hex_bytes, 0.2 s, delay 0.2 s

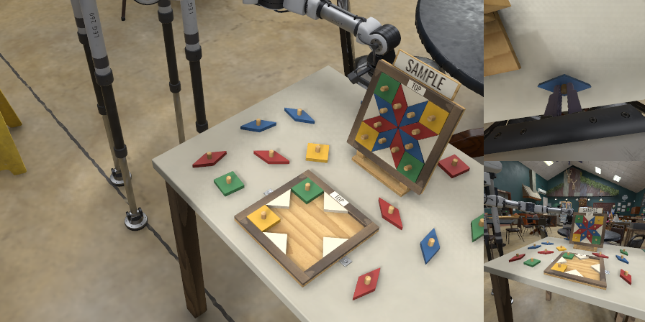R 354 1074 1267, 1 100 -1, -64 1 77, 11. Base. Camera 1921, -1 71 70, 100 2 0

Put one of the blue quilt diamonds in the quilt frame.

9FF8A47C67F8809846FEE800800800
